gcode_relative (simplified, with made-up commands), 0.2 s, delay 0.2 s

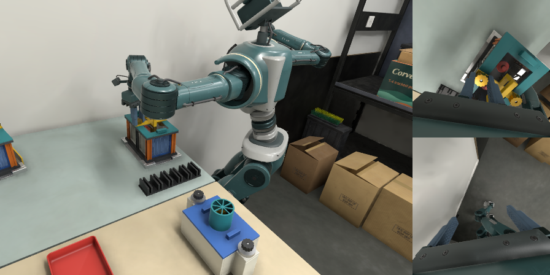R 101 -469 217, 0 0 -100, -98 -18 0, 110. L 362 312 140, 0 -1 -100, -14 -99 1, 26. Base. Camera -187 1073 613, 30 -82 -49, -91 -39 11

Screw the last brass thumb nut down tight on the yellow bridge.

T2 G91 G1 X0.0 Y0.0 Z0.0 A0.0 B0.0 C0.0 S38.4
